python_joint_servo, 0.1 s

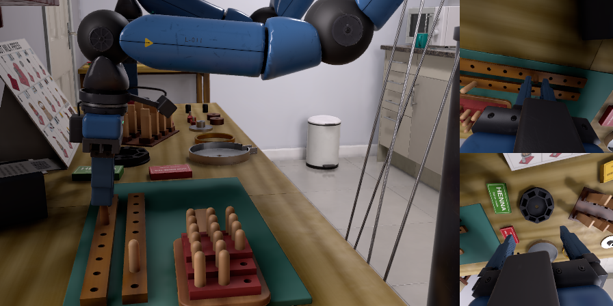R joints 5 27 87 0 -114 -5, 582 -261 166, 0 0 -100, 0 -100 0, 94. L joints -7 30 65 -1 -90 5, 626 155 69, 8 0 -100, -3 -100 0, 22. Torso joints 716. Base. Camera 569 869 316, -18 -95 -26, -98 18 0
right.servo_j([0.090, 0.475, 1.513, 0.000, -1.988, -0.090])
right.gripper.move(0.094)
left.servo_j([-0.114, 0.515, 1.137, -0.009, -1.569, 0.086])
left.gripper.move(0.022)
torso.move(0.716)
base.move(0.000, 0.000, 0.000)

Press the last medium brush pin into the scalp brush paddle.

right.servo_j([0.090, 0.475, 1.514, 0.000, -1.989, -0.090])
left.servo_j([-0.112, 0.516, 1.079, -0.009, -1.511, 0.085])
